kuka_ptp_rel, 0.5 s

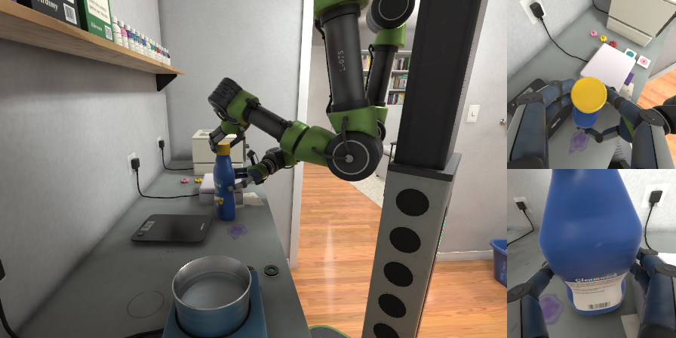R joints -26 -4 80 83 -71 -2, 439 150 1005, 51 82 -25, 85 -53 0, 100, tips 0 -56 145, 12 63 147, -12 59 147. L joints 10 -20 135 54 -92 61, 443 153 1139, 67 -18 -72, -27 -96 -1, 41, tips 0 26 144, 12 -30 147, -12 -33 147. Torso joints 816. Camera -195 748 1315, 62 -73 -29, -76 -65 1

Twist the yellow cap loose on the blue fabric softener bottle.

R: PTP_REL {A1 0.12, A2 0.21, A3 -0.28, A4 0.02, A5 -0.13, A6 -0.02}
R: GRIP(86.0)
L: PTP_REL {A1 -31.72, A2 0.93, A3 -0.55, A4 -58.33, A5 23.02, A6 65.97}
L: GRIP(26.1)
